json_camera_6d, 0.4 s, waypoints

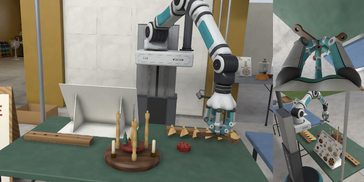R 315 150 948, -3 98 21, 98 7 -17, 18, tips 0 -16 146, 16 -6 146, 11 14 146, -10 14 146, -15 -4 146. Base. Camera 529, 3 -97 -22
{"arm": {"position": [0.315, 0.150, 0.948], "rotation": [0.177, -0.204, 0.963, 0.984, 0.065, -0.167], "gripper": 0.018, "thumb": [0.000, -0.016, 0.146], "index": [0.016, -0.006, 0.146], "middle": [0.011, 0.014, 0.146], "ring": [-0.010, 0.014, 0.146], "little": [-0.015, -0.004, 0.146]}, "base": [0.000, 0.000, 0.000]}

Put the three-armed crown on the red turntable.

{"arm": {"position": [0.223, 0.081, 0.967], "rotation": [0.325, -0.202, 0.924, 0.945, 0.101, -0.311], "gripper": 0.015, "thumb": [0.000, 0.010, 0.127], "index": [-0.017, 0.007, 0.118], "middle": [-0.010, -0.015, 0.118], "ring": [0.011, -0.015, 0.117], "little": [0.022, 0.004, 0.116]}, "base": [0.000, 0.000, 0.000]}
